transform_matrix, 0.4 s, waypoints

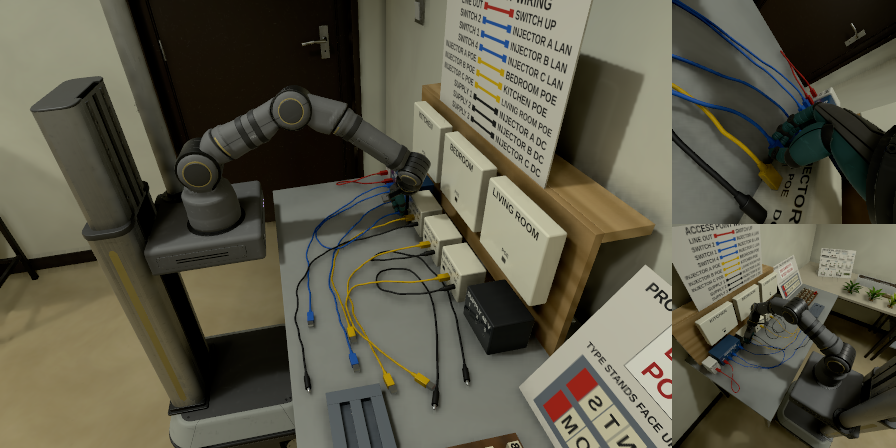R 558 12 793, 13 2 -99, -9 100 1, 8, tips 13 28 104, 21 49 105, 9 49 105. Base. Camera 263 -939 1455, 9 81 -58, 98 -16 -7
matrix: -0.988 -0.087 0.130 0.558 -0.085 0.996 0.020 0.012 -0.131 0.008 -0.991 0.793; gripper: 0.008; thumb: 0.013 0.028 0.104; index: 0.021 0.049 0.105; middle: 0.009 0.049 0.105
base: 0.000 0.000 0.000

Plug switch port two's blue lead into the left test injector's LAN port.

matrix: -0.988 -0.087 0.129 0.560 -0.085 0.996 0.020 0.011 -0.131 0.009 -0.991 0.792; gripper: 0.000; thumb: 0.017 0.061 0.087; index: 0.017 0.033 0.098; middle: 0.004 0.033 0.096
